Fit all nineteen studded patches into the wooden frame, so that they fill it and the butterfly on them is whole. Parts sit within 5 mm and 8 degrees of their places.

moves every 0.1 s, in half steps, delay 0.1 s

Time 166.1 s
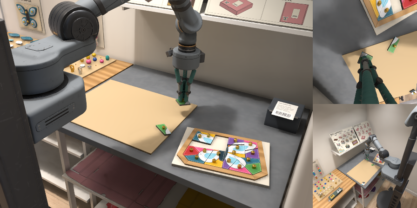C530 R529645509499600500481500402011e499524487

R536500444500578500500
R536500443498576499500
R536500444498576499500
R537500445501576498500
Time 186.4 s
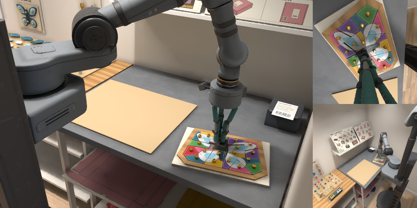C530 R555653455499600500495500400011e526526449

R499506502
hold
hold
hold
hold
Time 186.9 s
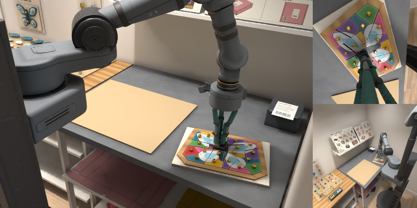C530 R555654456499600500495500400011e527528449

hold
hold
R502498501
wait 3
R499502497500490500500
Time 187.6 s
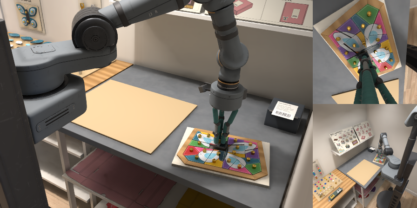C530 R555654456499600500495500400011e527528449

R499504497500476500500
R498506499500476500500
R500508500
R500510500
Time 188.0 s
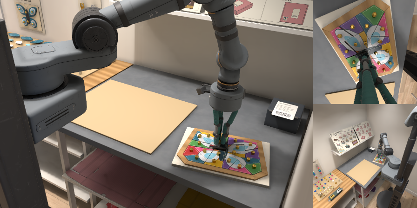C530 R555655455499600500508500400011e528528449

R500510500
R500510500
R500506500
R500504500
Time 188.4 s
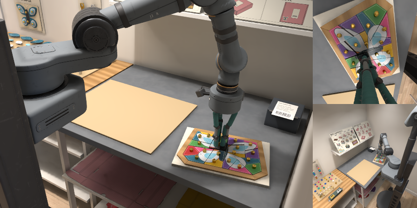C530 R554657455499600500508500400011e528530449

hold
R502502501
hold
R500502500
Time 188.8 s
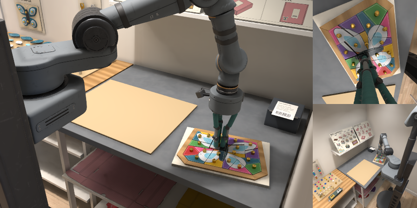C530 R555658456499600500508500400011e528530449

hold
hold
R498500499500500500510
R498500499500500500508
R500500500
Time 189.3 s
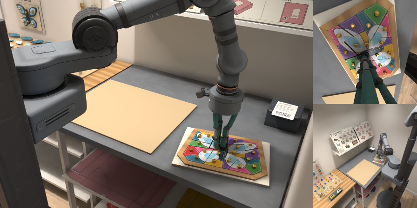C530 R554658455499600500508500400015e528531449

hold
R500490500
R500470500
R490452505
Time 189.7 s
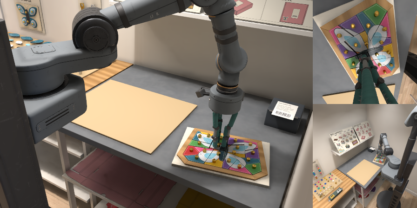C530 R555656455499600500508500400019e528530449

R474444515
R453448528500500500540
R429464542500498500540
R411480550499498502540
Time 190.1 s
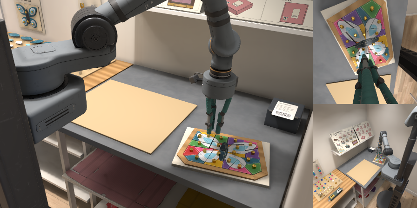C530 R547645460500600500509500400021e522519451

R403492558499500502540
R403492558499500502540
R399480557499500502540
R406468553500500500540
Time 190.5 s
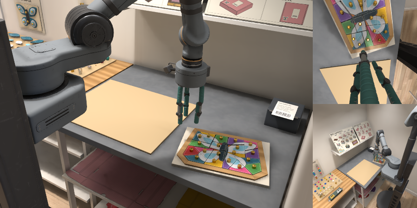C530 R526642472499600500509500400054e510512463

R419466547500500500540
R440472533499500502540
R466484518499500502540
R487494508501500503540
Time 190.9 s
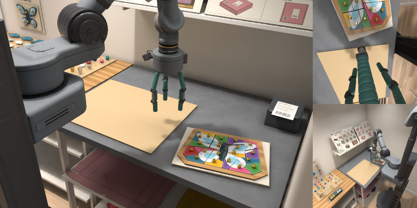C530 R510635481500600499509499400090e496504472

R497498503501500503534
hold
hold
hold
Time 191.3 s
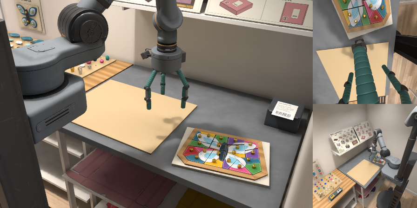C530 R509634482499600500509500400125e494503472

hold
hold
hold
hold
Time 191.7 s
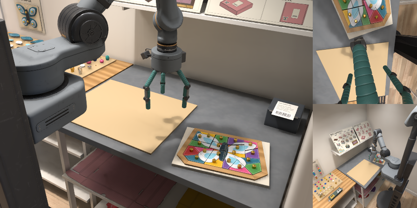C530 R509634482499600500509500400128e495503472

hold
hold
hold
hold
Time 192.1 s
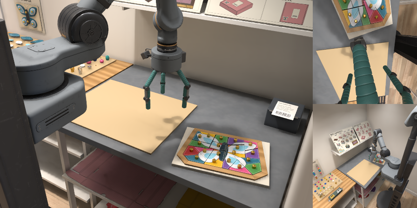C530 R509634482499600500509500400128e495503472

done
